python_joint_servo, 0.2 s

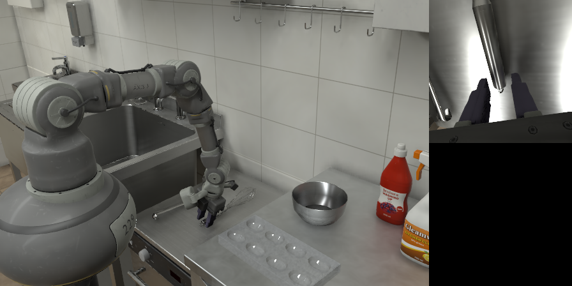R joints -53 89 -4 79 -117 -25 -57, 275 404 748, -25 18 -95, 73 -61 -31, 33. Torso joints 323. Camera 475 -784 1586, -12 90 -42, 99 10 -5
arm.servo_j([-0.934, 1.546, -0.072, 1.387, -2.047, -0.440, -0.999])
arm.gripper.move(0.033)
torso.move(0.323)

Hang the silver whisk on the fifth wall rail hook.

arm.servo_j([-0.935, 1.568, -0.067, 1.364, -2.042, -0.433, -1.002])
